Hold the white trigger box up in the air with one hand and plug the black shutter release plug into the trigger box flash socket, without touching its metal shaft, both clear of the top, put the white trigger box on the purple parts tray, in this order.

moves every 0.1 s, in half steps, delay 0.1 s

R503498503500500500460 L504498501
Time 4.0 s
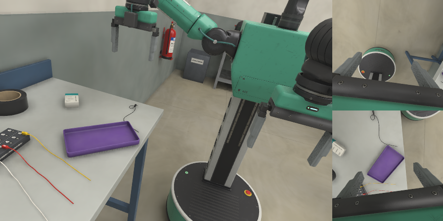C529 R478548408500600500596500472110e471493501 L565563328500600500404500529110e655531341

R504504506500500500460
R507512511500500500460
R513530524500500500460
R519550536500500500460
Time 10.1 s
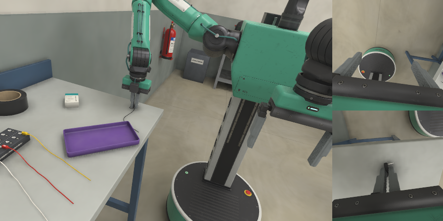C529 R481614448499600500598501482006e476497517 L565563328500600500404500529110e655531341

hold
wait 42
R504500501
R504492501
R504478501
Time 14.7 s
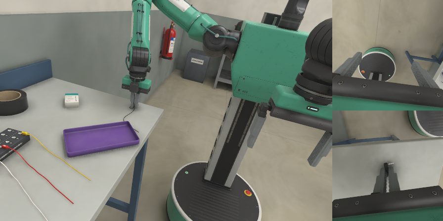C529 R481614448500600500598500482006e476497517 L565563328500600500404500529110e655531341

R504460501
R503454503
R501462503
R501476503
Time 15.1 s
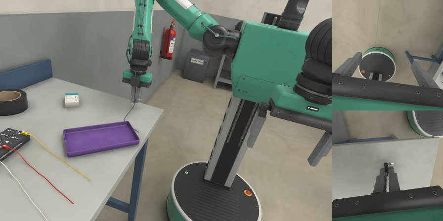C529 R481606448500600500598500482006e480493520 L565563328500600500404500529110e655531341

R502490501
R502496501
hold
hold
R503486497500498500500 L497500508501500504460
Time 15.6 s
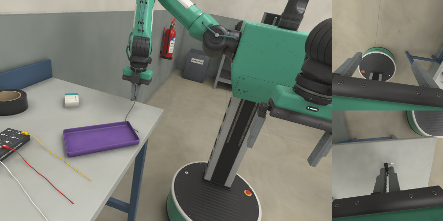C529 R481604448500600500598500482006e481491521 L565563328501600500404500529110e655531341

R505474493500492500500 L488502515502500507460e502494501
R506458489498472499500e509502516 L478504528502502513460e504490499
R508446484495450496500 L465504539503502522460e503504499
R509444474493434495500 L458506549505504529460
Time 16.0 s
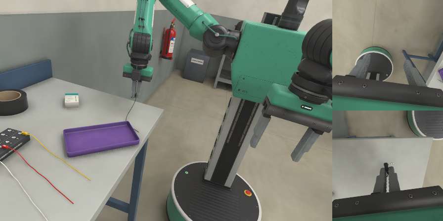C529 R481599446500600499600500492006e483491523 L562564331495600501405495530070e655530341

R509446463492424497500 L451508551505504534471
R509456455490422499500 L449510550506504538500
R508466452490422499500 L451508549506504538500
R509472450489422501500 L456506546506504538500
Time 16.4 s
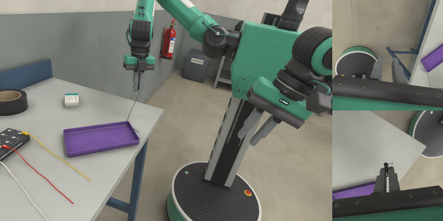C529 R483588438505600495589498545006e483495526 L551566342471596505410471531020e657537340

R509478450487422502500 L457504544506504538500
R511484451485422501500 L460504543504504537500
R511486451487422502500 L459502545504504537500
R509486450486422504500 L459502545506502538500
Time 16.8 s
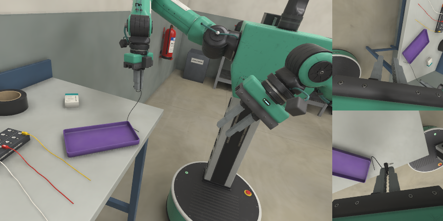C529 R484584428509599491554503584006e476504523 L542567350449585510421448532020e660548340

R509486450483422505500 L460502543504502537500
R509486450481422506500 L460502543503504539500
R509486450481422506500 L458502547503504539500
R509486448480424508500 L456502548503502539500
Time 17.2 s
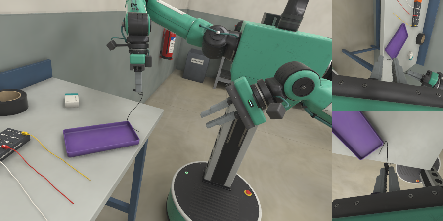C529 R486581415514598485490516598006e469515516 L531568361425564514442425532020e661561343

R510486446480424510500 L452502547504502537500
R511486444480424510500 L450504546503502535500
R512484441480426510500 L444508544503500535500
R518484436479428512500 L442512539502500524500e456556542
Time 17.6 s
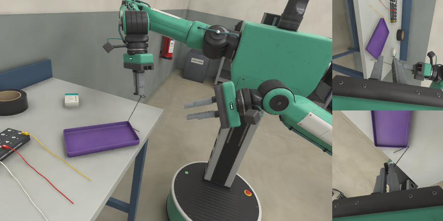C529 R488578403519596481437527573006e463527506 L520569371410541517466411531020e657576348

R524486436479432512500 L444512533502500513500
R532494443482448509500 L452510523500500506500
R541500455490468505500 L461512516
R537502473495486502500 L473506510
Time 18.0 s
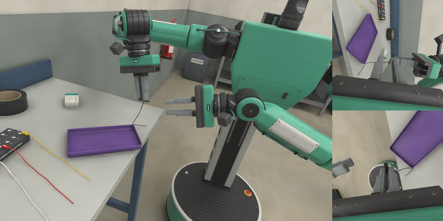C529 R492577390522595477409529530006e459542491 L507572378406529517477407530020e647584356

R527504488 L487504506
L497500503
R506498502 L501498503
hold
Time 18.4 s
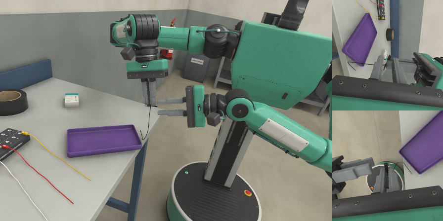C529 R498577385523594476407528523006e458547485 L503574379406529517477407530020e643584357

hold
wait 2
L506496502
hold
hold
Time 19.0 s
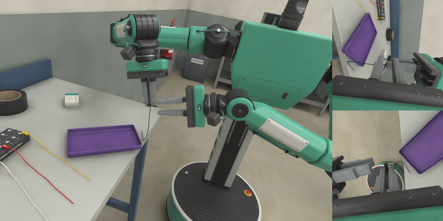C529 R498577385523594476407529523006e458547485 L503573379406529517477407530020e643584357

L503496503
hold
hold
L499498502
L495498502
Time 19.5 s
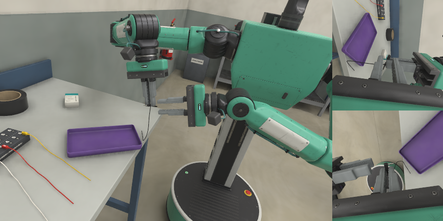C529 R498578385523594476407529523006e458547485 L503573380406529517477407530020e644584357

L490498503497502501500
L485496506
L481498506497502501500
L478500507496502501500
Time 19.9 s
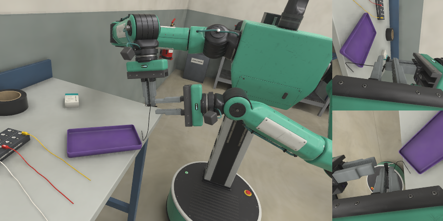C529 R498578385523594476407529523006e458547485 L501573380406529518478408531020e641583358

L482502504
L487502506
L492502504
L497500503
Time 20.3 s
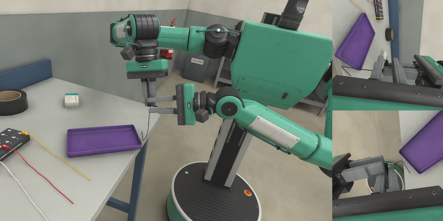C529 R498578385523594476407529523006e458547485 L496574381406529518478408533020e637582359

hold
hold
L504498501499500502480
hold
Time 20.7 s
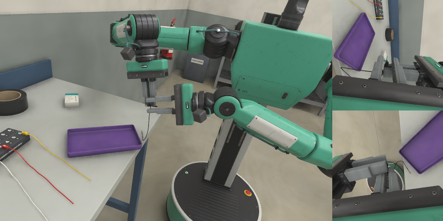C529 R498577385523594476407529523006e458547485 L495574381406529518478408533019e637582359

hold
L501496503
hold
hold
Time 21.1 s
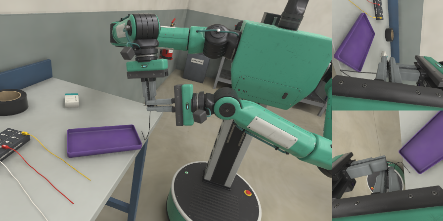C529 R497577386523594476407529523006e458547485 L495574381406528518479408533006e637582359

R504498501500500500522
hold
hold
hold
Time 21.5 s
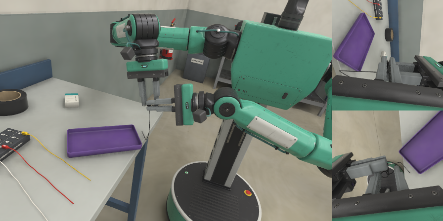C529 R498577386523594476407529523028e458547485 L495574381406528518479408533006e637582359

hold
hold
hold
R500492506
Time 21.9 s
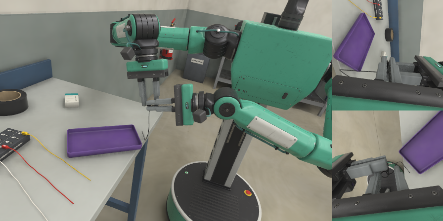C529 R498577386523594476407529523028e458547485 L495574381406528518479408533006e637582359

R496482511
R483466524
R468454538500502500500
R447464549504510501500
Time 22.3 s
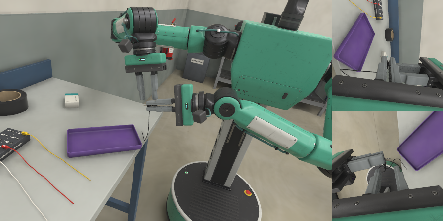C529 R494572389523594476407529524028e458544488 L495574381406528518479408533006e637582359

R427486557510518501540
R414510559513524500540 L503498503
R408524557515530501540e521446562 L502498505
R408528557515532501540 L504496508
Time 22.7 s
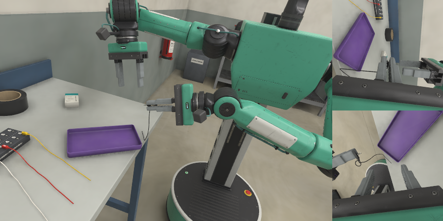C529 R477571401519596480412526539069e462529503 L495574381406528518479408533006e637582359

R409530555514534503523 L504496512500502500500
R409530555516536503500 L505496517500504500500
R409530555515538505500 L506496519500504500500
R409530555514538507500 L505496521500504500500
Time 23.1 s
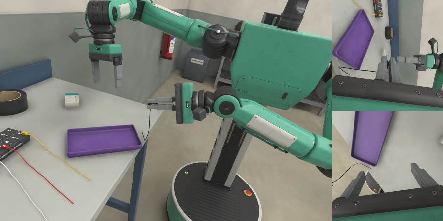C529 R456578413513598486425519564100e466520512 L496574384406528520479408533006e637582359

R409528555514538507500 L505496521500504500500
R409530555513536506500 L505496521500504500500
R410532553513536506500 L504496520500504500500
R415540551510532508500 L504496518500504500500
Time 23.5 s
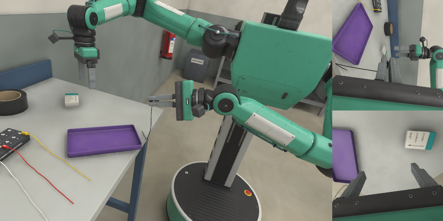C529 R436585426506600494446508584100e468516514 L496574388407529522480408534006e636582359

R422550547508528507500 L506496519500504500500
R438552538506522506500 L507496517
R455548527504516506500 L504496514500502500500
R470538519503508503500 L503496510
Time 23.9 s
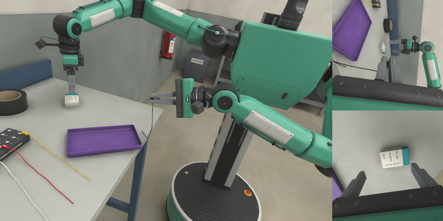C529 R419596435501600499463501593100e467517513 L497573392407529525481408534006e636582360

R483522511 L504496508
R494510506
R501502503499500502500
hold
